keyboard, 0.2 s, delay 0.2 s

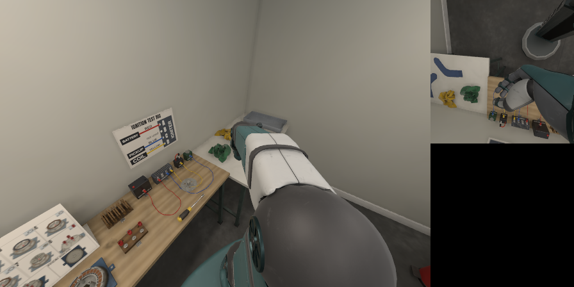R 96 430 545, -15 37 92, 22 92 -33, 11, tips 15 34 124, 24 60 125, 7 60 125. Base. Head -32 37. Camera 899, 0 60 80, 100 0 0

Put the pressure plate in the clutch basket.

> x1 B 0 0 6.2
